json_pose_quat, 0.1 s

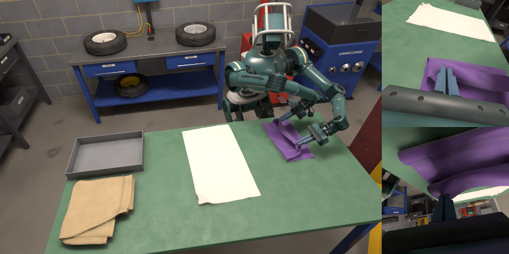R 326 -45 892, -19 -74 -65, 97 -25 -1, 2. L 519 -84 894, -21 -82 -53, -97 24 0, 3. Base. Camera 1102 -878 1823, -69 24 -69, 37 93 -5
{"right": {"position": [0.326, -0.045, 0.892], "rotation": [0.254, 0.716, 0.559, -0.332], "gripper": 0.002}, "left": {"position": [0.519, -0.084, 0.894], "rotation": [0.382, 0.538, -0.690, 0.297], "gripper": 0.003}, "base": [0.000, 0.000, 0.000]}

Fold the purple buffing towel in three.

{"right": {"position": [0.327, -0.043, 0.890], "gripper": 0.005}, "left": {"position": [0.520, -0.082, 0.892], "rotation": [0.384, 0.536, -0.689, 0.300], "gripper": 0.005}}
